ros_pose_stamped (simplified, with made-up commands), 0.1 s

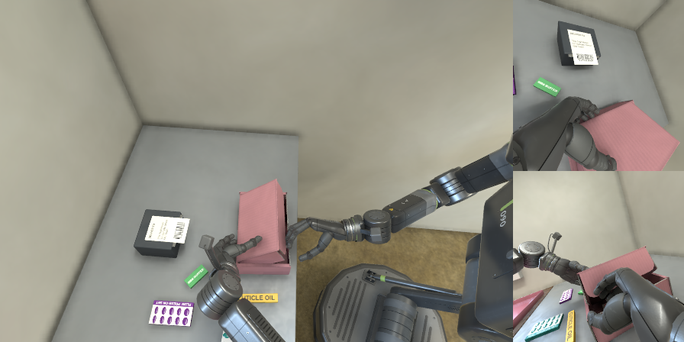R 415 104 114, 37 83 -43, 92 -24 32, 31, tips 15 24 124, 21 69 125, 4 71 126, -13 70 121, -27 72 109. L 555 145 120, -23 -88 -42, -77 -10 63, 84, tips 15 3 124, 21 -96 126, 4 -96 126, -13 -97 121, -27 -94 107. Base. Camera 384 399 880, 26 -51 -82, -89 -46 0
right_pose: {position: {x: 0.4154, y: 0.1040, z: 0.1139}, orientation: {x: -0.613, y: -0.582, z: -0.494, w: 0.205}}
right_gripper: {position: 0.0310}
right_thumb: {thumb_x: 0.0149, thumb_y: 0.0242, thumb_z: 0.1244}
right_index: {index_x: 0.0212, index_y: 0.0692, index_z: 0.1254}
right_middle: {middle_x: 0.0041, middle_y: 0.0711, middle_z: 0.1260}
right_ring: {ring_x: -0.0125, ring_y: 0.0696, ring_z: 0.1214}
right_little: {little_x: -0.0273, little_y: 0.0722, little_z: 0.1089}
left_pose: {position: {x: 0.5546, y: 0.1451, z: 0.1204}, orientation: {x: 0.727, y: -0.424, z: 0.145, w: 0.520}}
left_gripper: {position: 0.0843}
left_thumb: {thumb_x: 0.0151, thumb_y: 0.0032, thumb_z: 0.1245}
left_index: {index_x: 0.0209, index_y: -0.0963, index_z: 0.1255}
left_middle: {middle_x: 0.0042, middle_y: -0.0959, middle_z: 0.1258}
left_ring: {ring_x: -0.0131, ring_y: -0.0967, ring_z: 0.1214}
left_little: {little_x: -0.0269, little_y: -0.0936, little_z: 0.1075}
base: {forward: 0.0000, left: 0.0000, turn_left: 0.000}

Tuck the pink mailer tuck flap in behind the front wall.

right_pose: {position: {x: 0.4161, y: 0.1046, z: 0.1145}, orientation: {x: -0.613, y: -0.582, z: -0.494, w: 0.205}}
right_gripper: {position: 0.0330}
right_thumb: {thumb_x: 0.0152, thumb_y: 0.0245, thumb_z: 0.1239}
right_middle: {middle_x: 0.0041, middle_y: 0.0741, middle_z: 0.1270}
right_ring: {ring_x: -0.0126, ring_y: 0.0702, ring_z: 0.1219}
right_little: {little_x: -0.0281, little_y: 0.0719, little_z: 0.1089}
left_pose: {position: {x: 0.5527, y: 0.1434, z: 0.1194}, orientation: {x: 0.727, y: -0.426, z: 0.146, w: 0.517}}
left_gripper: {position: 0.0844}
left_thumb: {thumb_x: 0.0150, thumb_y: 0.0032, thumb_z: 0.1244}
left_index: {index_x: 0.0209, index_y: -0.0966, index_z: 0.1249}
left_ring: {ring_x: -0.0132, ring_y: -0.0918, ring_z: 0.1221}
left_little: {little_x: -0.0282, little_y: -0.0974, little_z: 0.1057}
base: {forward: 0.0000, left: -0.0001, turn_left: 0.000}
